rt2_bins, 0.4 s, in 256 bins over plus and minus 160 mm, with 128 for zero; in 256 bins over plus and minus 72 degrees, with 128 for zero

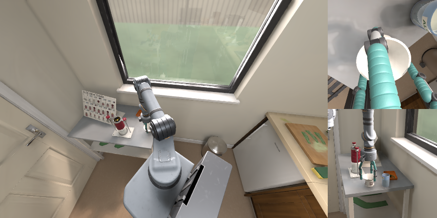R 450 -270 76, 0 0 -100, 47 -88 0, 95. Base. Camera -13 105 990, 40 -53 -75, -80 -60 0

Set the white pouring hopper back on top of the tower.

0 142 140 179 128 128 128 71 128 128 128
